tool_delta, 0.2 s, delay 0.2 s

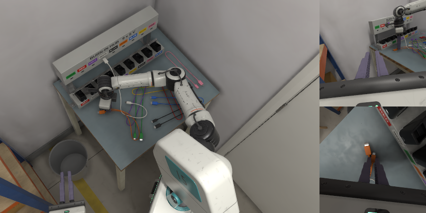R -102 1454 609, 2 100 -1, 11 1 99, 12. L -242 1288 241, -18 17 97, 98 3 18, 16. Base. Camera 2254, 10 91 40, 99 -10 0

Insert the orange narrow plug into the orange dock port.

R488518429498508517489 L500500500 B500500500
